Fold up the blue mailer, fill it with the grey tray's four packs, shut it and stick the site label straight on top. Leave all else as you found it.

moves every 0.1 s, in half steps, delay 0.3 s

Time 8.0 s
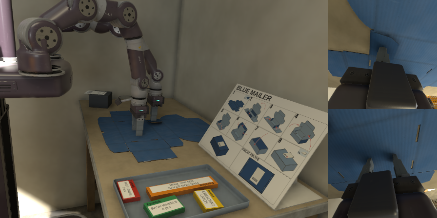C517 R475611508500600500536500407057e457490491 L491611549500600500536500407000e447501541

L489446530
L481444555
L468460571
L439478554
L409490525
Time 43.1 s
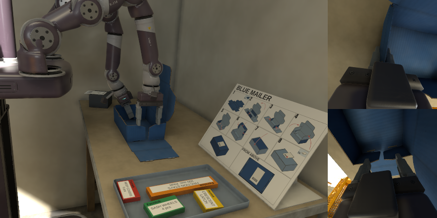C517 R487593488499600500593501536074e464472476 L463607547540591515537499407016e434486537

hold
hold
hold
hold
L497494505507500499510
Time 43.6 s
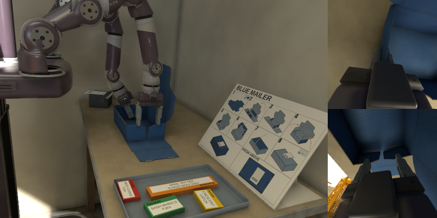C517 R487593488499600499593501536073e464472476 L463607547539591516537501407014e434486536

L497492510516500499509
L497494510521502495500
L498496508523502494506
L495496511526502498500
L494498512525500499500
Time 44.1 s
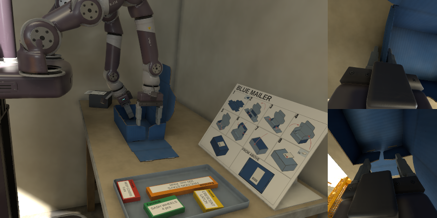C517 R487593488499600500593501536073e464472476 L463606548541588524537509407024e435486533

L496502507516500499500
L497508505
L498510504
L496510503
L496512503
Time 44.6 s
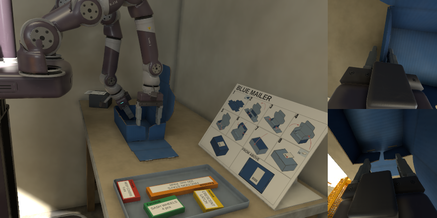C517 R487593488499600500593501536074e464472476 L463607549542583537536522409032e437490527

L496514503
L498518504
L498520504
hold
hold
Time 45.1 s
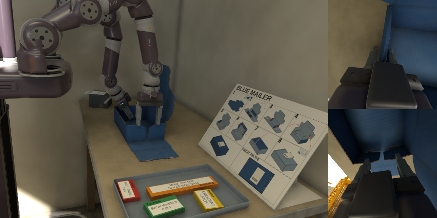C517 R487593488499600500593501536073e465472476 L463608549541583537536522409031e437490527

hold
L500510504
L500508504
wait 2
R493512505
R493510510
R494504508
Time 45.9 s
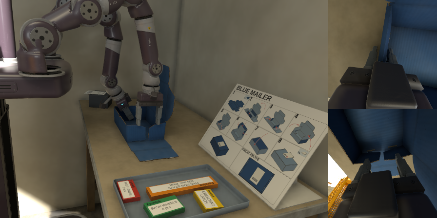C517 R487593488499600500593501536073e464472476 L462608549540584537536523409031e437491527

R495494504
R496480503
R501468498499504502487
R512474472500530500500
R524488445501556498487
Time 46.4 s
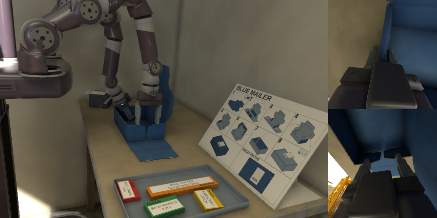C517 R486590490498600499593502536072e463471476 L462608549540584537536523409031e437491527

R529494430499572497500
R531496426498576499486
R531502426498576499500
R530510428498576499486
R531520431498578499500
